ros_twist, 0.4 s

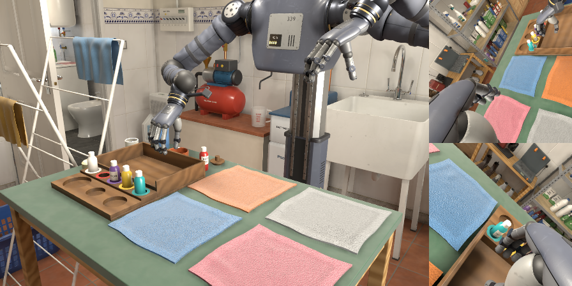R 494 -174 131, 1 0 -100, 100 10 1, 43, tips 15 18 124, 21 76 126, 4 76 125, -13 77 122, -28 78 110. L 380 280 382, 0 0 -100, -77 64 0, 96, tips 15 12 123, 21 -106 124, 4 -106 125, -13 -107 122, -28 -104 102. Base. Camera 1237 634 507, -73 -61 -32, -64 77 -1

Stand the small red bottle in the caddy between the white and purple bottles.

right_twist: {linear: {x: -0.208, y: -0.010, z: 0.003}, angular: {x: 0.02, y: -0.01, z: -0.43}}
right_gripper: {position: 0.043}
right_thumb: {thumb_x: 0.000, thumb_y: 0.000, thumb_z: 0.000}
right_index: {index_x: 0.000, index_y: 0.000, index_z: 0.000}
right_middle: {middle_x: 0.000, middle_y: 0.000, middle_z: 0.000}
right_ring: {ring_x: 0.000, ring_y: 0.000, ring_z: 0.000}
right_little: {little_x: 0.000, little_y: 0.000, little_z: 0.000}
left_twist: {linear: {x: 0.000, y: 0.000, z: 0.000}, angular: {x: 0.00, y: 0.00, z: 0.00}}
left_gripper: {position: 0.096}
left_thumb: {thumb_x: 0.000, thumb_y: 0.000, thumb_z: 0.000}
left_index: {index_x: 0.000, index_y: 0.000, index_z: 0.000}
left_middle: {middle_x: 0.000, middle_y: 0.000, middle_z: 0.000}
left_ring: {ring_x: 0.000, ring_y: 0.000, ring_z: 0.000}
left_little: {little_x: 0.000, little_y: 0.000, little_z: 0.000}
cmd_vel: {linear: {x: 0.000, y: 0.000}, angular: {z: 0.000}}
